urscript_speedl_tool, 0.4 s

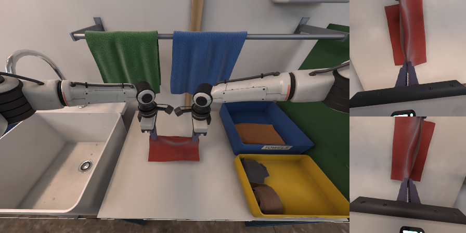R 97 478 327, 1 100 4, 2 -4 100, 5. L -102 479 340, 0 100 3, -2 3 -100, 5. Base. Head 0 45. Camera 1358, 0 71 71, 100 0 0

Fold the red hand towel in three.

speedl(in_tool([-0.002, 0.057, 0.079, 0.05, 0.00, 0.00]), a=5) # right
rq_move(246) # right
speedl(in_tool([-0.001, -0.064, 0.078, -0.05, 0.00, 0.00]), a=5) # left
rq_move(245) # left
set_base([0.000, 0.000, 0.000])
set_head([0.00, 0.00])
